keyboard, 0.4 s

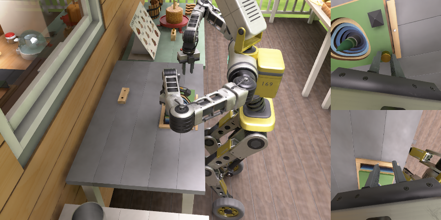R 110 828 1226, 0 100 0, 96 0 28, 33. L 9 877 961, 0 100 0, -52 0 -85, 24. Base. Camera 956, -1 67 74, 100 2 0

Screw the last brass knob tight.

L> r1 e36 x8
